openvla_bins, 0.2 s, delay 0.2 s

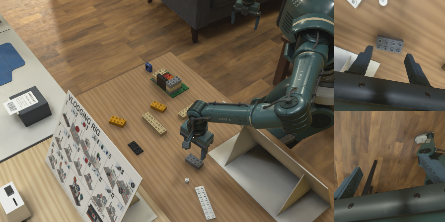R 392 -442 1851, 1 68 74, 89 33 -31, 110. L 102 145 1318, 0 68 73, -76 -48 45, 62. Base. Camera 1144, 0 -68 -73

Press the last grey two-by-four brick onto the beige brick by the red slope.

128 128 128 128 128 128 255 128 138 140 128 127 127 141 128 128 128
